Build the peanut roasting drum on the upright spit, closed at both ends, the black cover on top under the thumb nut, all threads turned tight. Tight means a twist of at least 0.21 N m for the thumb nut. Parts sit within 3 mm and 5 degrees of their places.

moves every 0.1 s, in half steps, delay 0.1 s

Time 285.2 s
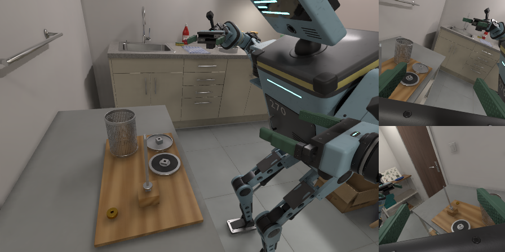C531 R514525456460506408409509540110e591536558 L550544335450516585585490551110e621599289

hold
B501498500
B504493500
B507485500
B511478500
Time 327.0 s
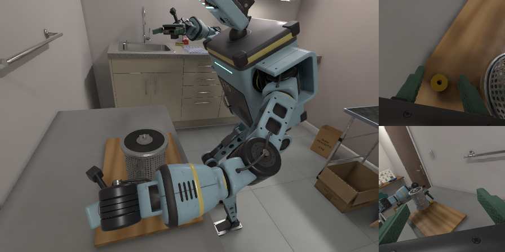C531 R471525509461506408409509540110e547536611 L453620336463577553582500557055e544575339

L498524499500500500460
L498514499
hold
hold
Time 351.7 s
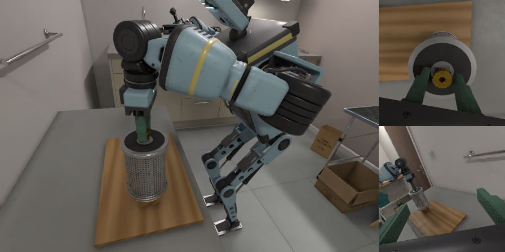C531 R471525509461506408409509540110e547536611 L477569350500600500504500400039e549533333

L500498500500398500500
L500498500500388500500
L500502500501386498500e502492501
L500500500501386498500
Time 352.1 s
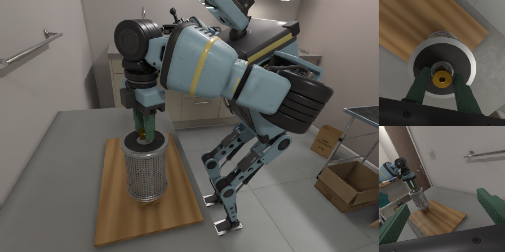C531 R471525509461506408409509540110e547536611 L477568350499600500572500430039e550532333

L500498500500388500500
L500500500500386500500
L500500500500382500500e504492501
L500500500500380500500
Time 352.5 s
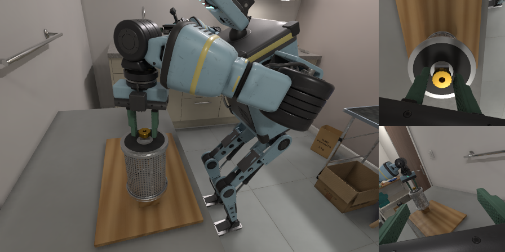C531 R471525509461506408409509540110e547536611 L477568350500600500600500508039e550531333

L500500500500380500500
L500500500500380500500e502492501
L500500500500380500500
L500500500500382500500
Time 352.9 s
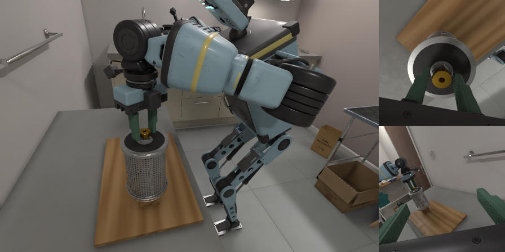C531 R471525509461506408409509540110e547536611 L477568350500600499556501583039e550529333

L500502500500382500500e502494501
L500500500500380500500
L500498500500380500500
L500500500501380498500e503490502
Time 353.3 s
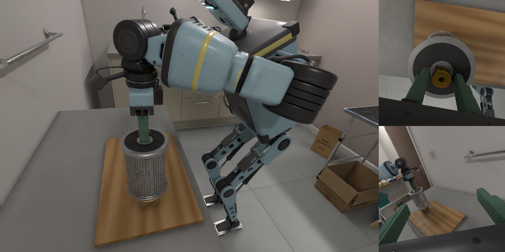C531 R471525509461506408409509540110e547537611 L477568350500600499471501596039e551527333

L500500500501380498500
L500500500500380500500
L500500500500380500500
L500500500500380500500e503488502
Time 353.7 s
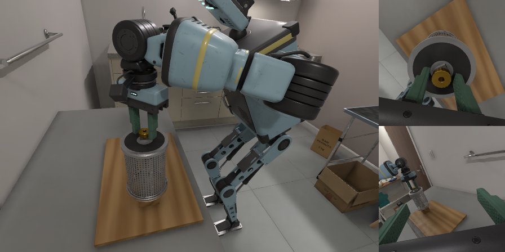C531 R471525509461506408409509540110e547537611 L477569350501600500407500537039e551526334

L500500500500380500500
L500500500500388500500
L500500500501404498500
L500500500501440498476
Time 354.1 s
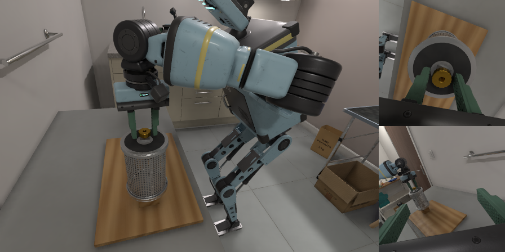C531 R471525509461506408409509540110e547537611 L477568350500600500411500455039e552524334

L500500500500504500500e502494501
L500500500500562500500
L500500500500598500500
L500502500499614502500
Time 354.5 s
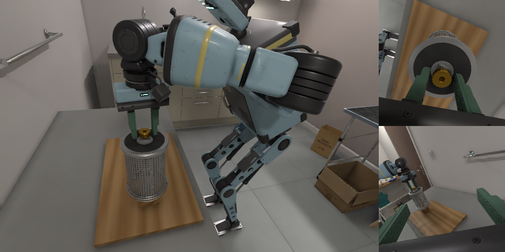C531 R471525509461506408409509540110e547537611 L477568350501600501405501468039e551524334

L500500500499620502500
L500500500500620500500e498506499
L500500500500620500500
L500500500499620502500
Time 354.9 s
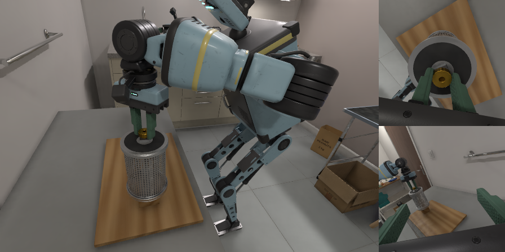C531 R471525509461506408409509540110e547537611 L477569350501600500415501553028e551526334

L500500500499620502500e501504498
L498500499502620501500
L498500499502620501500
L500500500502620501500
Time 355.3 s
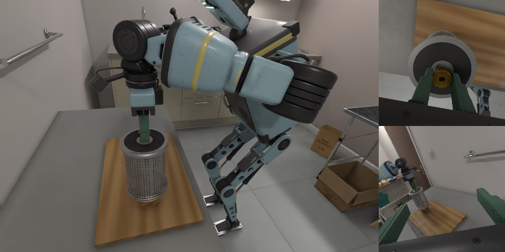C531 R471525509461506408409509540110e547536611 L477569350501600499488501599028e550527333

L500500500502620501500e501504498
L499500502502620501500
L499500502500620500500
L500500500500620500500e501506498
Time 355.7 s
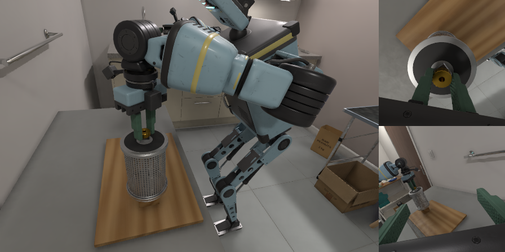C531 R471525509461506408409509540110e547536611 L477569350500600499570501572028e550529333

L500500500502620501500
L500500500502620501500
L500500500500620500500e500502500
L499500502500618500500
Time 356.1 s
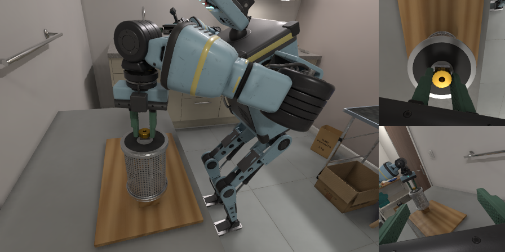C531 R471525509461506408409509540110e547536611 L477569350500600500600500490028e550531333

L499500502499618502500
L500500500499616502500
L500500500500614500500e501506498
L500500500502610501500
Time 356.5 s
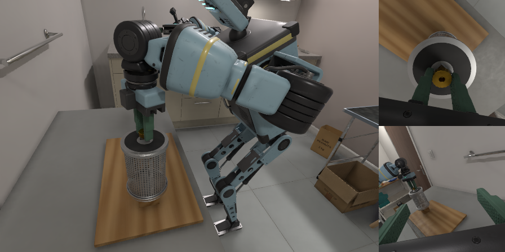C531 R471525509461506408409509540110e547537611 L477569350500600500565500424028e550532333

L500500500502598501500
L502500501500578500500
L502500501500544500500e503498500
hold
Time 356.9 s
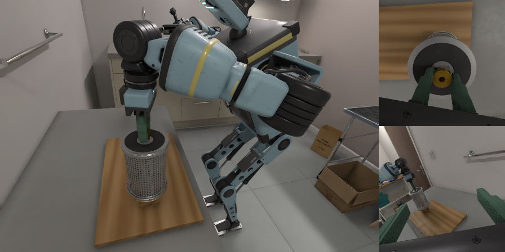C531 R471525509461506408409509540110e547536611 L477569350500600500495500400028e549533332

L500500500
hold
L500500500500494500511
L500500500500468500500
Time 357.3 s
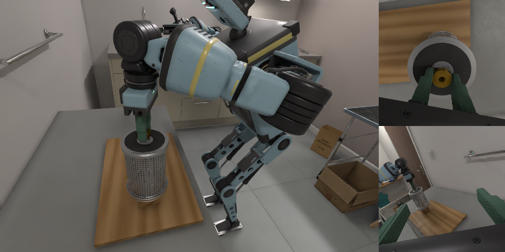C531 R471525509461506408409509540110e547536611 L477569350500600500494500400028e550532333

L500500500500438500500
L500500500500412500500
L500500500500396500500e504490501
L500500500502388501500
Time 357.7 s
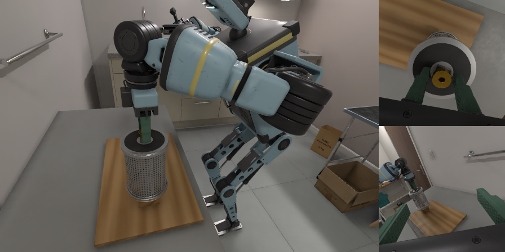C531 R471525509461506408409509540110e547536611 L477569350500600500543500410039e550532332

L500500500500388500500
L500500500500388500500
L500500500500388500500e502492501
L500500500500388500500
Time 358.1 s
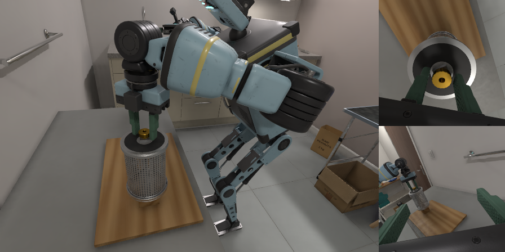C531 R471525509461506408409509540110e547537611 L477569350499600499596500472039e550531333

L500498500500388500500
L500500500502388501500
L500500500502388501500e502490501
L500500500501388498500
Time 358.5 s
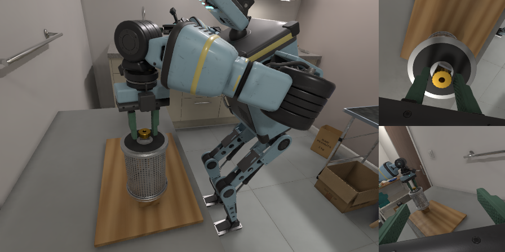C531 R471525509461506408409509540110e547537611 L477569350499600499590501543039e550530333

L500498500500390500500
L500502500500390500500
L500500500500388500500e500488503
L500500500501388498500
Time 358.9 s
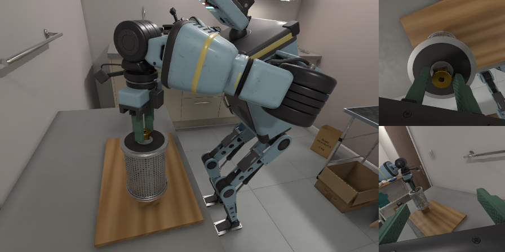C531 R471525509461506408409509540110e547536611 L477569350500600499519501598039e551529333

L500498500500388500500
L500500500500388500500
L500500500500388500500
L500500500500390500500e503488502
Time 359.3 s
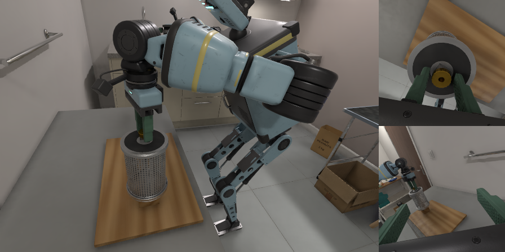C531 R471525509461506408409509540110e547537611 L477569350500600500440500580039e551527333

L500500500500392500500
L502500501501406498500
L500500500501434498476
L500500500500494500500
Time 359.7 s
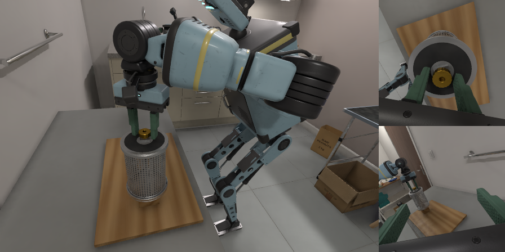C531 R471525509461506408409509540110e547537611 L477569350501600501402501519039e551525334

L500500500500552500500
L500502500500590500500e500500500
L500502500500608500500
L500502500499614502500
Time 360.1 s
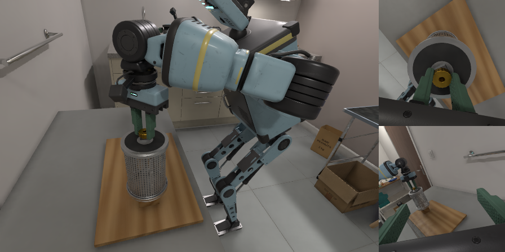C531 R471525509461506408409509540110e547536611 L477569350501600500418501557027e551526334

L500502500499616502500
L498502499500616500500
L498502499500612500500e501506498
L500502500500598503500
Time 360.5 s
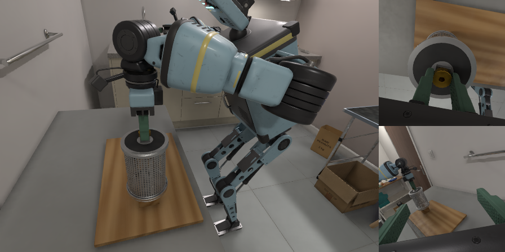C531 R471525509461506408409509540110e547536611 L477569350501600499479501598027e550528333

L500502500500580503500
L500502500500566500500
L498502499500558500500
L500502500502556501500
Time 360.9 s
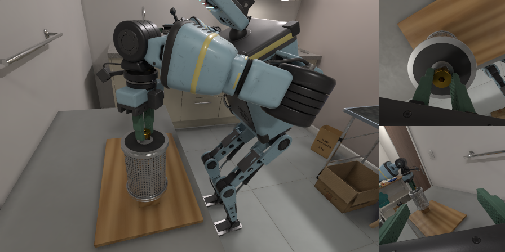C531 R471525509461506408409509540110e547536611 L477569350501600499546501589027e550529333

L500502500502554501500e503498500
L500502500500554500500
L499502502500554500500
L500502500502554501500
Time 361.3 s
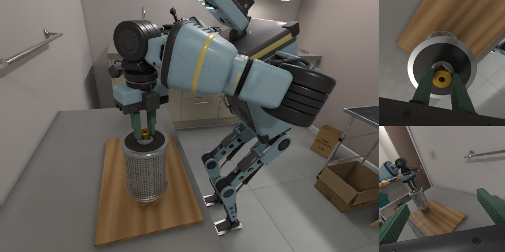C531 R471525509461506408409509540110e547537611 L477569350500600499577500563027e550529333

L500502500502554501500
L500502500502554501500
L499502502502554501500
L499502502502556501500
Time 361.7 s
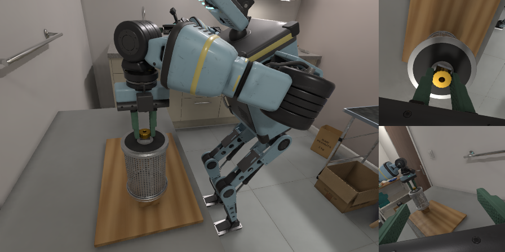C531 R471525509461506408409509540110e547537611 L477569350500600499596500528027e550530333

L499502502502556501500e500498500
L500502500502554501500
L500502500502554501500
L499502502502554501500
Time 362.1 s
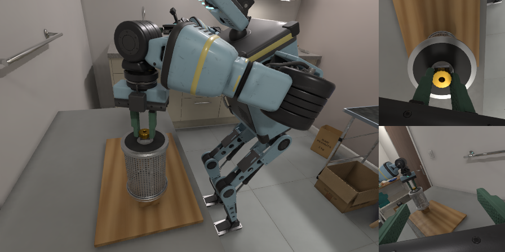C531 R471525509461506408409509540110e547537611 L477569350500600499599500487027e550530333

L499502502502554501500
L499502502502554501500
L500502500502554501500
L500502500502554501500
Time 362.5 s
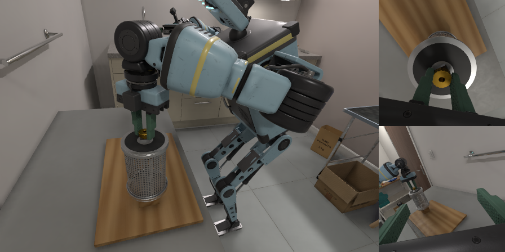C531 R471525509461506408409509540110e547537611 L477569350500600499586500449027e550531333

L500502500502556501500e503496500
L500502500502556501500
L500502500502552501500
L500502500502540501500
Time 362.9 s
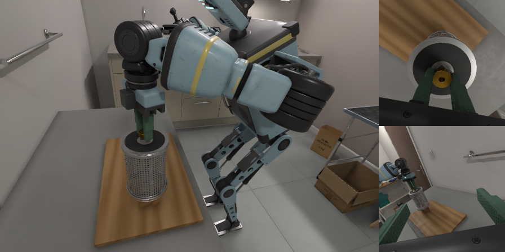C531 R471525509461506408409509540110e547537611 L477569350499600499563500422027e550531333

L500502500502528501500
L500500500500488500500
hold
hold
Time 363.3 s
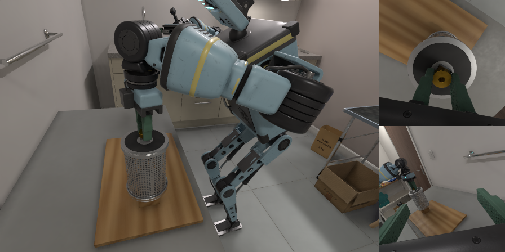C531 R471525509461506408409509540110e547537611 L477569350499600500555500416027e550532333

hold
hold
L500500500500500500528
hold
hold
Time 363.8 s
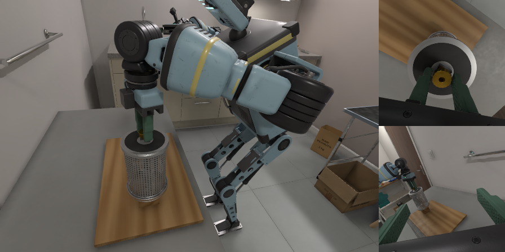C531 R471525509461506408409509540110e547537611 L477569350499600500555500417040e550532333

hold
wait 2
L500492500
L500478500
L506458502500494500500
